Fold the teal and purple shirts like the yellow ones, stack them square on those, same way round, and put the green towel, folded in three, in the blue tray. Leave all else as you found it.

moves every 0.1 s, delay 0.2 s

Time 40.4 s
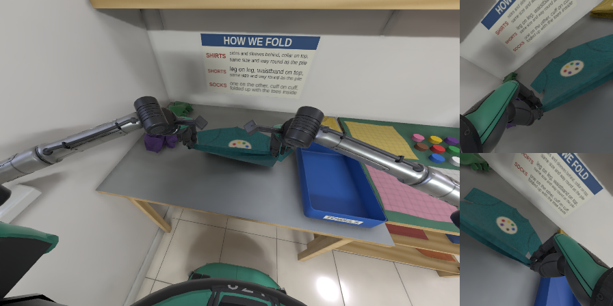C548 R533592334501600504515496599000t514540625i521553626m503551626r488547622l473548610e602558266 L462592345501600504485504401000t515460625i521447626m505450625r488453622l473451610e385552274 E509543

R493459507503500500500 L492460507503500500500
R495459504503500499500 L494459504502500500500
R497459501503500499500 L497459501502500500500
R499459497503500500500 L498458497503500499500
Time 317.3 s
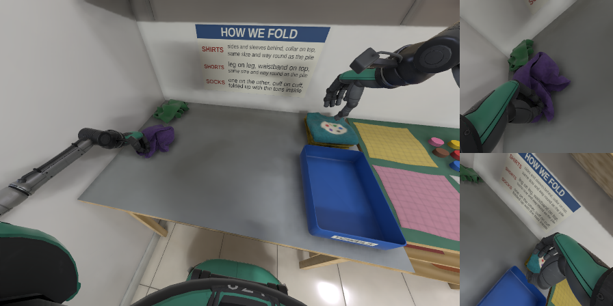C549 R570563340499600509494491599040t515519624i521574625m504574625r487575622l472576609e613558249 L400628361501600504486504401000t516446621i525452623m504453624r487453622l472451609e382567253 E509543

Lt503487492
hold
hold
L500497499
L500491498
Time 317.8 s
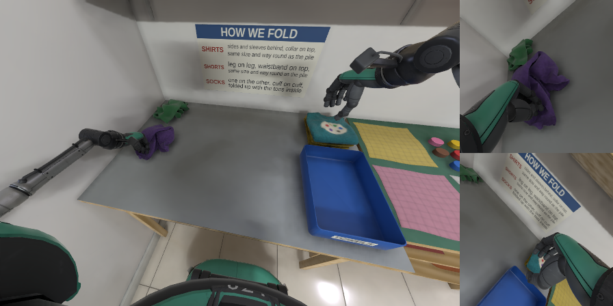C549 R570563340499600509494491599040t515519624i521574625m504574625r487575622l472576609e613558249 L401628360501600504485504401000t515440617i523454622m504456623r487453622l472451609e382567253 E509543

L501483497
L503476496
L505473496
L506473497
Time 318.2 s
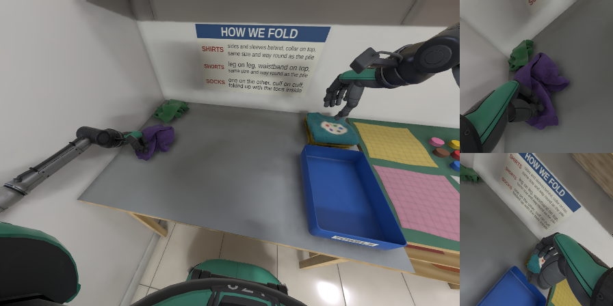C549 R570563340499600509494491599040t515519624i521574625m504574625r487575622l472576609e614557249 L401624359501600504485504401000t515439617i523453622m504456623r487453622l472451609e380564252 E509543

L508474497501500500500
L509474498
L510475497m500502498r500496500l500496500
L511474497501500499500
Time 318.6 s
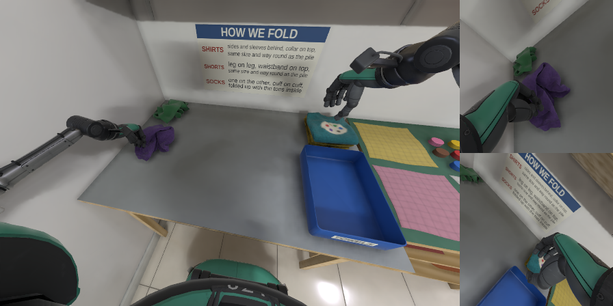C549 R570563340499600509494491599040t515519624i521574625m504574625r487575622l472576609e613558249 L404613358500600505485505401000t515439617i523453622m504456623r487453622l472451609e378559251 E509543

L511475497
L512475497t502495498i498504497m501500500
L512475497501500500500t501503503i499500499m500498501
L512476497t500511506i500496500m500496502
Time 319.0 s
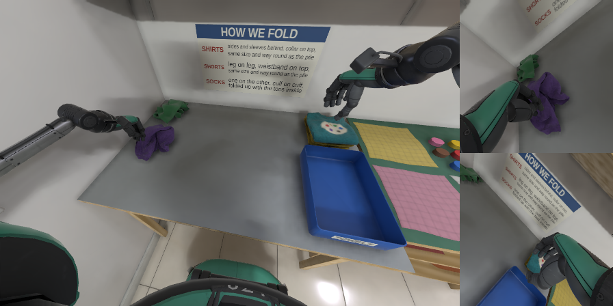C549 R570563340499600509494491599040t515519624i521574625m504574625r487575622l472576609e613558249 L408603357501600506485506401000t514439617i522453622m504456622r487450622l472447609e376555251 E509543

L509480498t499516508i500495501m499495503
L506485499t498515506i501496501
L503492499
Lt497517506i501496502m499494502
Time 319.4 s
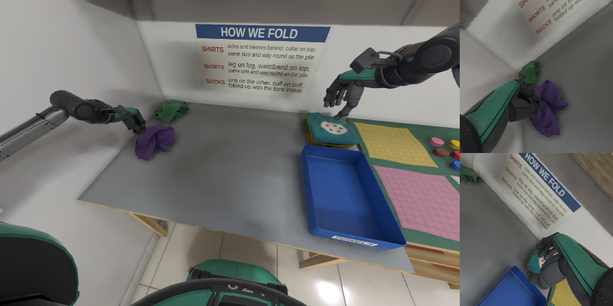C549 R570563340499600509494491599040t515519624i521574625m504574625r487575622l472576609e613558249 L413594356501600507485507401000t515439619i523450622m504455622r487449622l472447609e375552251 E509543

Lt497515505i501497502m499495502
Li502497502
hold
L499502500t496517505i502495502m499492503r500497500l500498500
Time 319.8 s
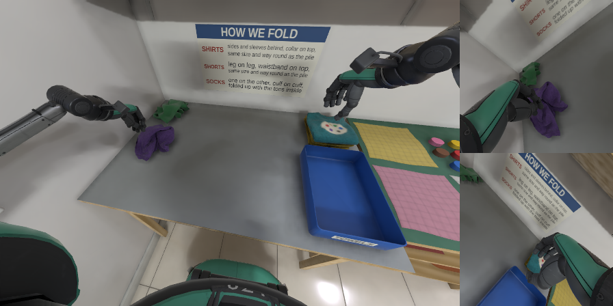C549 R570563340499600509494491599040t515519624i521574625m504574625r487575622l472576609e613558249 L413593356501600507485507401000t514440619i524450623m504455622r487449622l472447609e375552251 E509543

L496507499501500500500t496527506i502487503m499483504r500492500l499492501
L493514499t495537506i503477503m498472504r500481501l500482501
L490520498501500500500t495540505i502479502m499470503r500479500l500478500e498501493
L487523498501500500500t498527501i501483500m501483500l501486500
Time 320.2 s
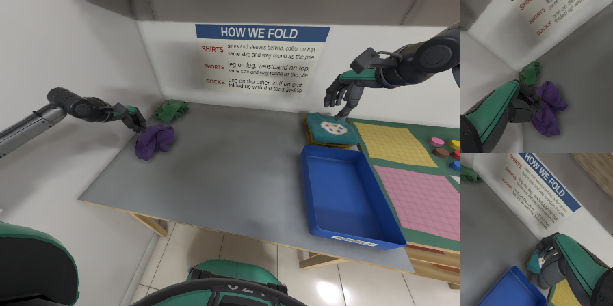C549 R570563340499600509494491599040t515519624i521574625m504574625r487575622l472576609e613558249 L412596356501600507485507401003t513458623i526439626m503441625r487441622l472439610e375552250 E509543

L487525498501500500500t501513500i499491500m501492500r500490499l501491499
L487524498502500500500t502505500m501497500l500495499
L487525497t502501500i498499500r500497500
L488522497t502499500i497500500
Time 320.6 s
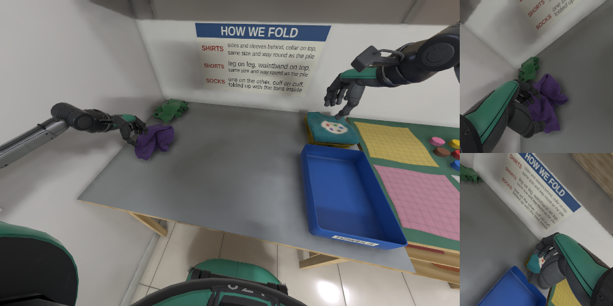C549 R570563340499600509494491599040t515519624i521574625m504574625r487575622l472576609e613557249 L407605355501600509485509402048t511485624i526422626m503423625r487424621l473422609e375554247 E509543

L491518498501500499500t502499500i497500500
L495511499i497500500m500501500
hold
L499501500t501500500
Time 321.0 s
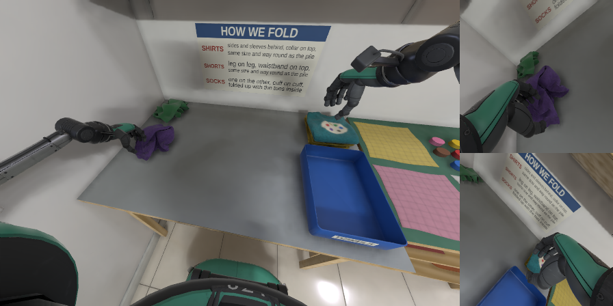C549 R570563340499600509494491599040t515519624i521574625m504574625r487575622l472576609e614557249 L403612354502599510485511402047t513484624i523422626m503422625r487423622l472420609e375557245 E509543

L500500500
Lt501500500i499501499
L500500500
L500503500
L500507501
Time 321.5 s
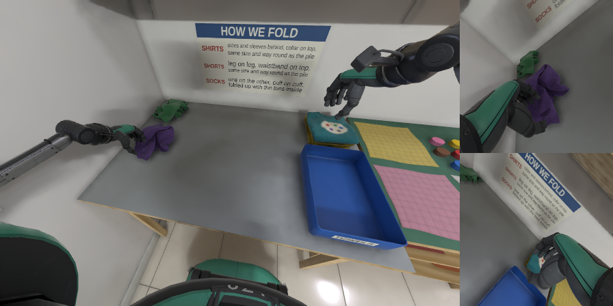C549 R570563340499600509494491599040t515519624i521574625m504574625r487575622l472576609e613557249 L403613354502599511485511402046t514484624i521423625m504423625r487423622l472420609e375557245 E509543

L501513501501500500500
L501517501
L500519501502500500500
L500519502
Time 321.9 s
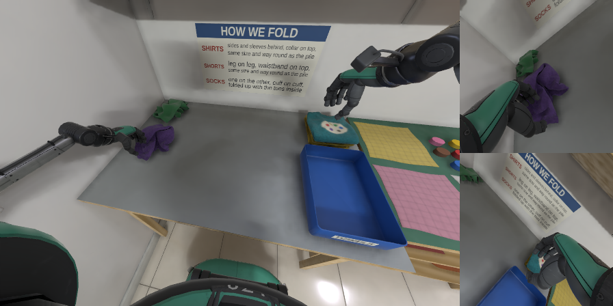C549 R570563340499600509494491599040t515519624i521574625m504574625r487575622l472576609e613557249 L403617355502599511485511402046t514484624i521423625m504423625r487423622l472420609e377560245 E509543

L501519501
L501518501501500500500
L500515501
L500512501
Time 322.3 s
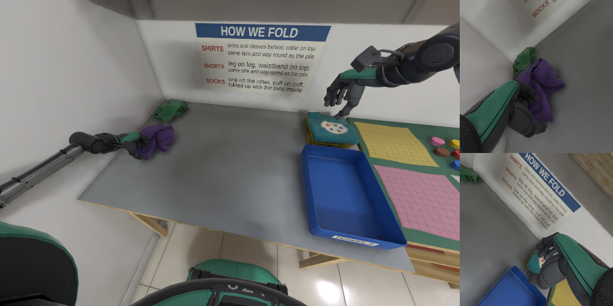C549 R570563340499600509494491599040t515519624i521574625m504574625r487575622l472576609e614557249 L403624355502599512485513402046t514484624i521423625m504423625r487423622l472420609e379564245 E509543

L500506500501499500500
Li500500501
L500506499500500500500t501498501
hold
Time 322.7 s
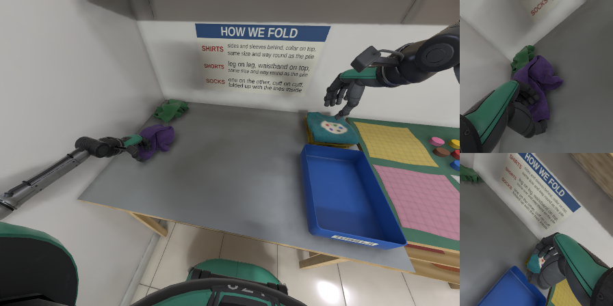C549 R570563340499600509494491599040t515519624i521574625m504574625r487575622l472576609e613557249 L403627356502599514486514402047t514484624i521423625m504423625r487423622l472420609e379566245 E509543

hold
Lt501495500i500506500m500505500r500505500l500506500
Lt501494500
Li500507500m500505500r500505500l500506500
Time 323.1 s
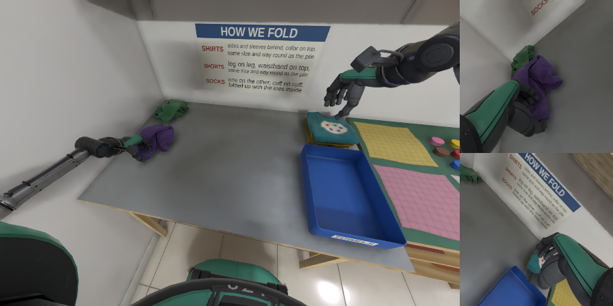C549 R570563340499600509494491599040t515519624i521574625m504574625r487575622l472576609e613557249 L403627356502599514485514402045t514484625i521424626m504424625r487423622l472422609e379566246 E509543

Li500507500m500505500r500505500l500505500
Lt501494500i500507500m500505500r500505500l500505500
Li500507500m500505500r500505500l500505500
Lt501493500i500507500m500505500r500505500l500505500
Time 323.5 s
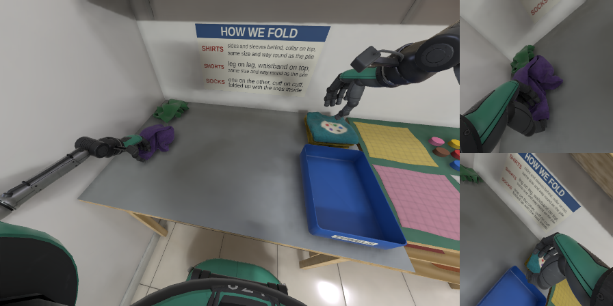C549 R570563340499600509494491599040t515519624i521574625m504574625r487575622l472576609e613557249 L403627356502599513485514402036t514483625i521433626m504431625r487430622l472429609e379566246 E509543

Lt501492499i500508499m500505500r500505500l500505500
Li500508499m500505500r500505500l500505500
Lt501491499i500507499m500505500r500505500l500505500
Li500506500m500505500r500505500l500505500
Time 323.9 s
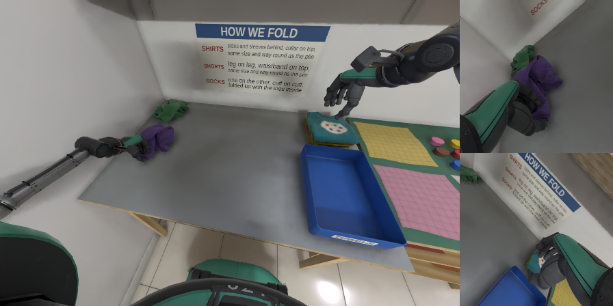C549 R570563340499600509494491599040t515519624i521574625m504574625r487575622l472576609e613557249 L403627356502599513485513402026t514480625i521441626m504437625r487436622l472436609e379566246 E509543

Li500506500m500505500r500505500l500505500
Lt500494500i500506500m500506500r500505500l500505500
Lt500494500i500507499m500506500r500505500l500505500
Lt500493500i500506498m500506500r500505500l500505500
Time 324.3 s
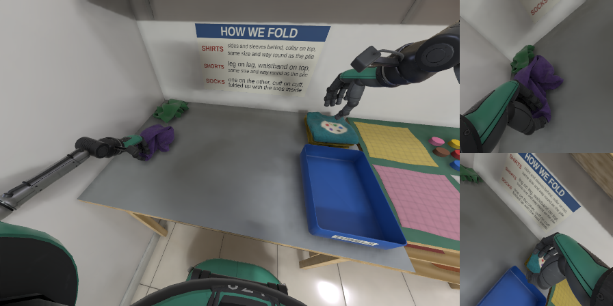C549 R570563340499600509494491599040t515519624i521574625m504574625r487575622l472576609e613557249 L403627356502599514485514402016t515476624i521447626m504443626r487442622l472442609e379566245 E509543

Lt500492500m500506500r500506500l500505500
Lt500492500m501506500r500506500l500505500
Lt500492500m501505500r500506500l500505500
Lt500490499
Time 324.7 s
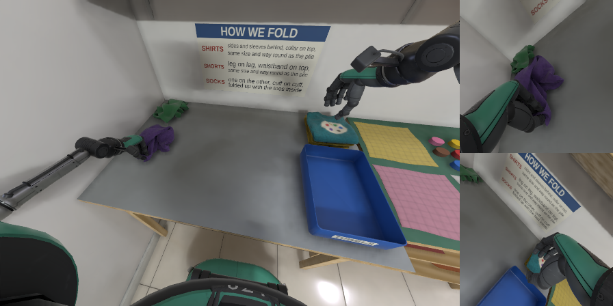C549 R570563340499600509494491599040t515519624i521574625m504574625r487575622l472576609e613557249 L403627356502599514485514402004t515472625i521455624m504450626r487449622l472448609e379566245 E509543

Lt500489499
Lt501487497i500501500m500503498
Lt502475491i499508496m500507496
Lt504464484i498515492m501510494
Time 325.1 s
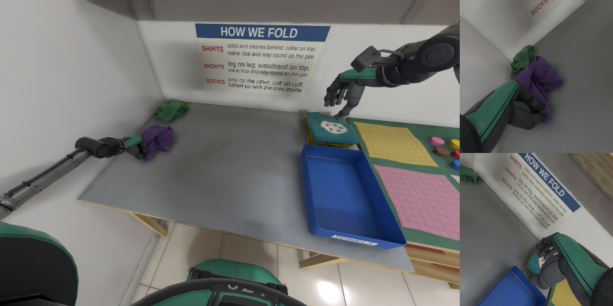C549 R570563340499600509494491599040t515519624i521574625m504574625r487575622l472576609e613557249 L403627356502599514485514402002t515469626i521454624m504452626r487453622l472451609e379566245 E509543

Lt504462483i497517491m501510494
Lt504463483
hold
hold
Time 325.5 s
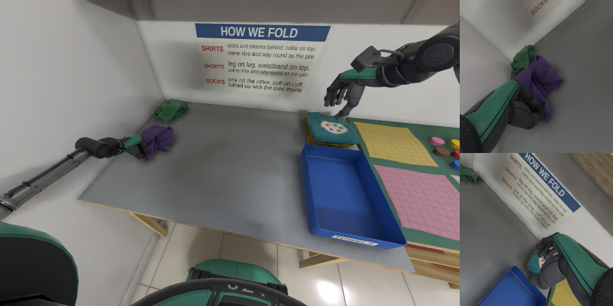C549 R570563340499600509494491599040t515519624i521574625m504574625r487575622l472576609e613557249 L403627356502599514485514402000t516467625i522453625m508452626r487453622l472451609e379566245 E509543

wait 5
L500501500
L501496500
L501489500499500500500
L501483500
L501480499499500500500
L502480499498500500500
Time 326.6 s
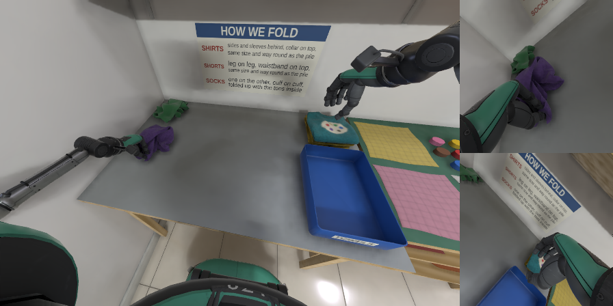C549 R570563340499600509494491599040t515519624i521574625m504574625r487575622l472576609e614557249 L403624356502599513485513402000t516467625i522453625m508452626r487453622l472451609e378564245 E509543

L501480499
L502481500
L501485499499500500500
L501488500
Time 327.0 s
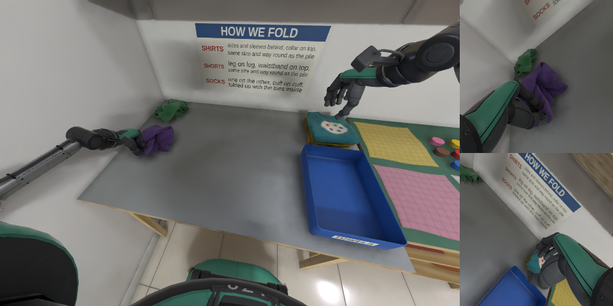C549 R570563340499600509494491599040t515519624i521574625m504574625r487575622l472576609e613557249 L404617355502599511485512402000t516467625i522453625m508452626r487453622l472451609e377560245 E509543

L501493500499500500500
L500497500
hold
hold
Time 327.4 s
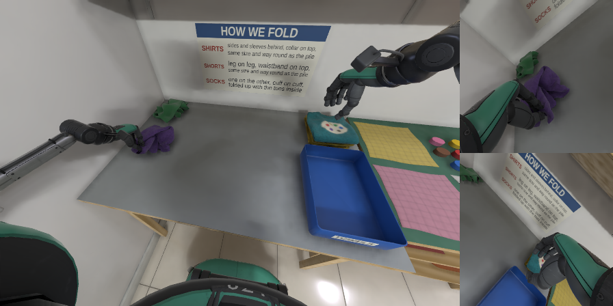C549 R570563340499600509494491599040t515519624i521574625m504574625r487575622l472576609e613557249 L404613355502599510485511402000t516467625i522453625m508452626r487453622l472451609e376558246 E509543

hold
L504491500
L509481499501501500500
L515468499502502500500
L519461498503503499500
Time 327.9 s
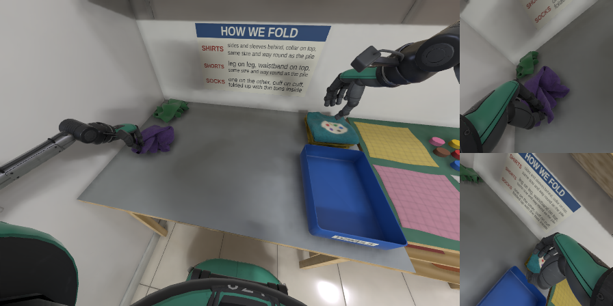C549 R570563340499600509494491599040t515519624i521574625m504574625r487575622l472576609e614557249 L405610355502599511485511402000t516467625i522453625m508452626r487453622l472451609e376557246 E509543

L521455499503504499500
L521455499502504500500
L522455499502504500500e497482508
L523456499503503499500e497481507
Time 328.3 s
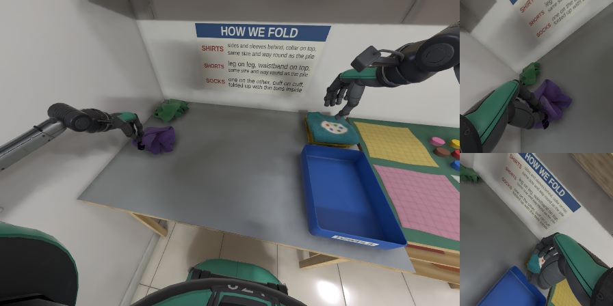C549 R570563340499600509494491599040t515519624i521574625m504574625r487575622l472576609e613557249 L413595355503599514481515403000t516467625i522453625m508452626r487453622l472451609e374552247 E509543

L524457499503503499500
L525458499504503499500
L525458499504502499500e496470506
L526459499505502498500e497454505
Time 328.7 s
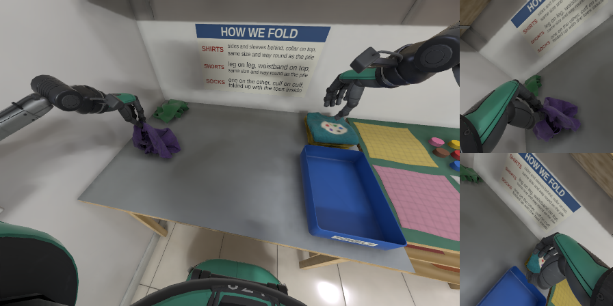C549 R570563340499600509494491599040t515519624i521574625m504574625r487575622l472576609e614557249 L422578355504598518477518404000t516467625i522452625m508452626r487453622l472451609e373544250 E509543

L527459499505502498500e500442505
L529459499505503498500
L531461498505503498500
L530459499505502498500
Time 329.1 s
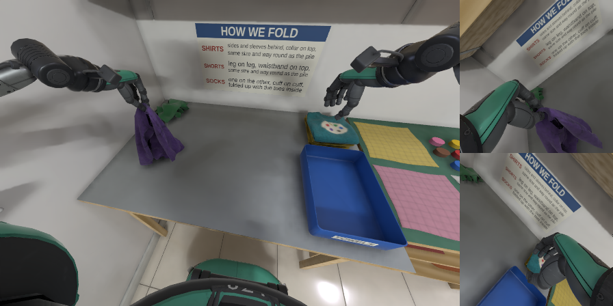C549 R570563340499600509494491599040t515519624i521574625m504574625r487575622l472576609e614557249 L433561355506597524475525407000t516467625i522452625m508452626r487453622l472451609e373523252 E509543

L530460499505502498500
L530461500505502498500
L530462499505502498500
L530462499505502499500
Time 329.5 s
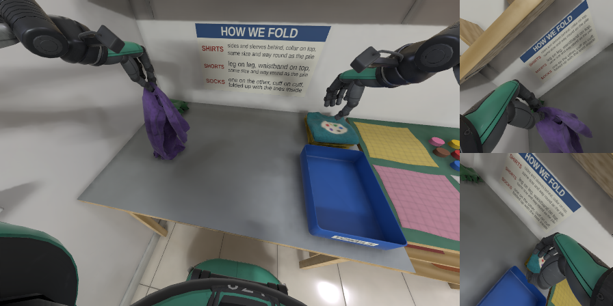C549 R570563340499600509494491599040t515519624i521574625m504574625r487575622l472576609e613557249 L445546355509595530473532409000t516467625i522452625m508452626r487453622l472451609e378507254 E509543

L531462498505502499500
L532463498505501498500
L533464498506501498500
L534465498506500498500
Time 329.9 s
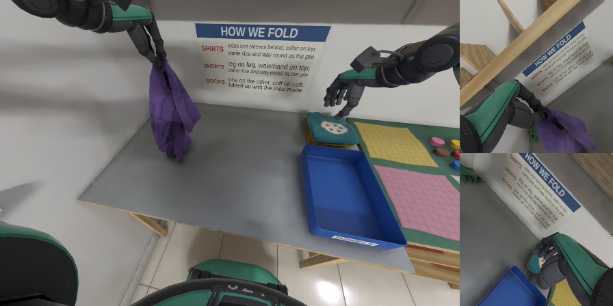C549 R570563340499600509494491599040t515519624i521574625m504574625r487575622l472576609e613557249 L458531354512592536471538412000t516467625i522452625m508452626r487453622l472451609e384495256 E509543

L534465498506500498500
L535465498506500498500
L535465498506500498500
L534467498506500498500
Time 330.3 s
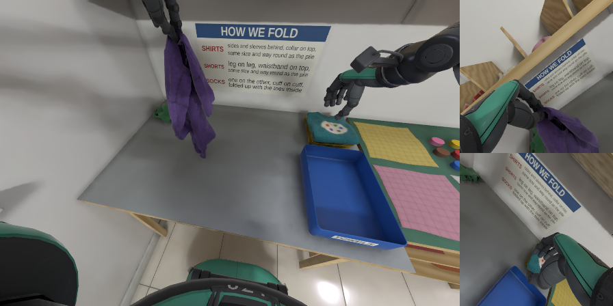C549 R570563340499600509494491599040t515519624i521574625m504574625r487575622l472576609e613557249 L472517354514589543472546415000t516467625i522452625m508452626r487453622l472451609e393485257 E509543

L528473499505500498500e515490508
L520480499503500498500e508499511
L510489500e502502508
L503495500
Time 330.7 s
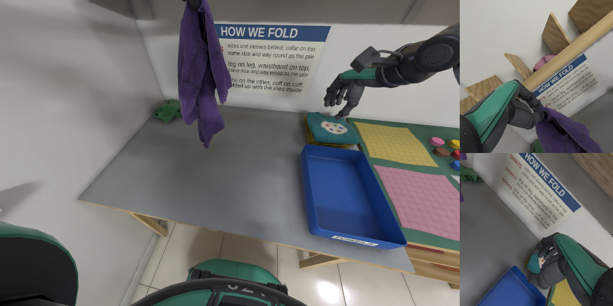C549 R570563340499600509494491599040t515519624i521574625m504574625r487575622l472576609e613557249 L484505354516585549473552419000t516466625i522452625m508452626r487453622l472451609e400480260 E509543

hold
L499500499501501500500
hold
hold
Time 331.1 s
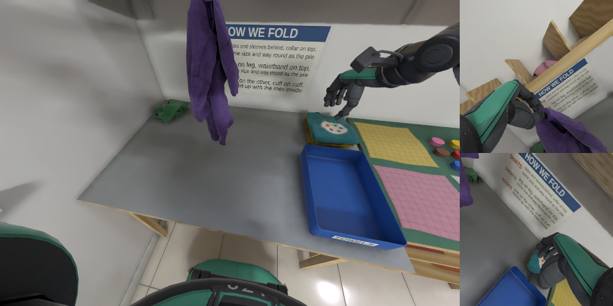C549 R570563340499600509494491599040t515519624i521574625m504574625r487575622l472576609e614557249 L486503354517585550474553419000t516466625i522452625m508452626r487453622l472451609e400480261 E509543

L500499500
hold
hold
hold
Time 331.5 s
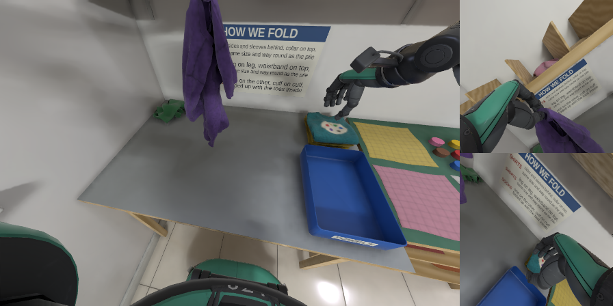C549 R570563340499600509494491599040t515519624i521574625m504574625r487575622l472576609e614557249 L486503354517585550473553420000t516466625i522452625m508452626r487453622l472451609e400480261 E509543

hold
hold
hold
hold
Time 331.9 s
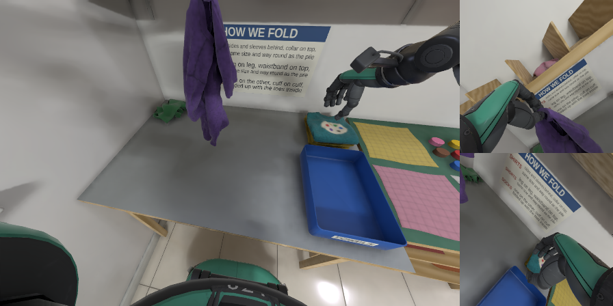C549 R570563340499600509494491599040t515519624i521574625m504574625r487575622l472576609e613557249 L486503354517585550473553420000t516466625i522452625m508452626r487453622l472451609e400480261 E509543

hold
hold
hold
hold
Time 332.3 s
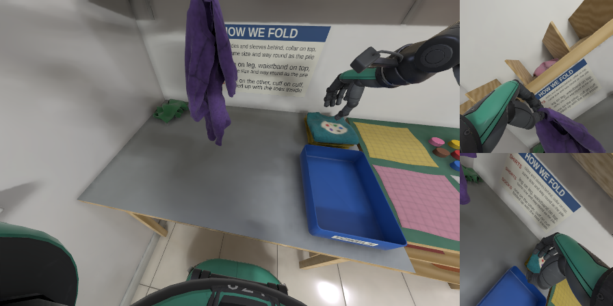C549 R570563340499600509494491599040t515519624i521574625m504574625r487575622l472576609e613557249 L486503354517585550473553420000t516466625i522452625m508452626r487453622l472451609e400480261 E509543

hold
hold
hold
hold
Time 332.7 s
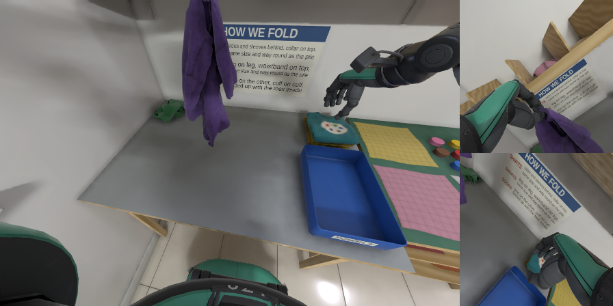C549 R570563340499600509494491599040t515519624i521574625m504574625r487575622l472576609e613557249 L486503354517585550473553420000t516466625i522452625m508452626r487453622l472451609e400480261 E509543

hold
hold
hold
hold
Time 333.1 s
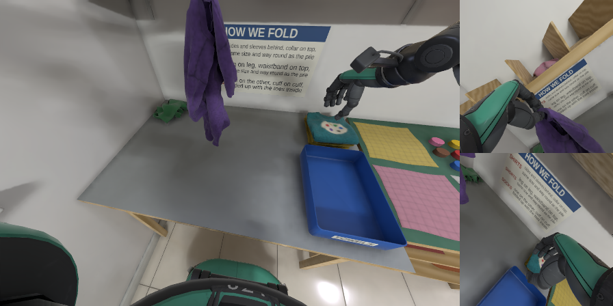C549 R570563340499600509494491599040t515519624i521574625m504574625r487575622l472576609e613557249 L486503354517585550473553420000t516466625i522452625m508452626r487453622l472451609e400480261 E509543

hold
hold
hold
hold
